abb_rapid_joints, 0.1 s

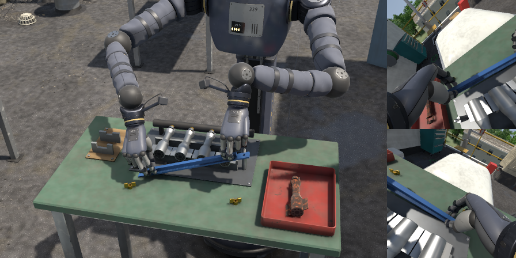R joints 70 36 -79 73 70 -45 34, 683 -145 29, -5 30 -95, 98 17 0, 11, tips 15 33 125, 24 57 126, 7 60 126, -10 40 66, -21 39 59. L joints 66 21 -62 88 34 -88 58, 643 82 105, 0 0 -100, -100 -9 0, 7, tips 15 -34 124, 24 -57 126, 6 -56 124, -10 -43 56, -22 -42 51. Torso joints 701. Base. Camera 1621 340 908, -77 -28 -58, -32 95 -3
T_ROB_R: MoveAbsJ [69.9,35.9,-78.5,73.2,70.5,-44.5,34.2], vmax, fine, tool0;
T_ROB_R: g_MoveTo 10.6;
T_ROB_R: Set_thumb [15.3,33.0,125.4];
T_ROB_R: Set_index [24.0,57.4,126.0];
T_ROB_R: Set_middle [6.5,59.9,126.4];
T_ROB_R: Set_ring [-9.9,39.8,65.6];
T_ROB_R: Set_little [-21.4,38.9,59.3];
T_ROB_L: MoveAbsJ [66.2,21.4,-61.9,88.0,33.7,-88.1,58.3], vmax, fine, tool0;
T_ROB_L: g_MoveTo 7.0;
T_ROB_L: Set_thumb [14.9,-34.4,124.5];
T_ROB_L: Set_index [24.2,-57.0,125.9];
T_ROB_L: Set_middle [5.6,-55.9,124.3];
T_ROB_L: Set_ring [-10.1,-42.6,56.0];
T_ROB_L: Set_little [-22.1,-41.5,50.6];
Set_torso [700.7];
Set_base [0.0,0.0,0.0];

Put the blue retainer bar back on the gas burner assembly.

T_ROB_R: MoveAbsJ [69.9,35.9,-78.5,73.2,70.5,-44.5,34.3], vmax, fine, tool0;
T_ROB_R: g_MoveTo 0.0;
T_ROB_R: Set_thumb [15.8,43.5,122.4];
T_ROB_R: Set_index [23.5,54.4,124.5];
T_ROB_R: Set_middle [6.0,54.3,123.8];
T_ROB_R: Set_ring [-9.6,39.9,65.0];
T_ROB_R: Set_little [-21.1,38.9,59.3];
T_ROB_L: MoveAbsJ [66.2,21.5,-61.8,88.1,33.9,-88.0,58.2], vmax, fine, tool0;
T_ROB_L: g_MoveTo 0.0;
T_ROB_L: Set_thumb [14.1,-53.4,117.5];
T_ROB_L: Set_index [21.9,-46.0,121.8];
T_ROB_L: Set_middle [5.6,-52.8,123.3];
T_ROB_L: Set_ring [-10.6,-42.0,56.7];
T_ROB_L: Set_little [-21.8,-41.5,50.5];
Set_base [0.1,0.0,0.0];
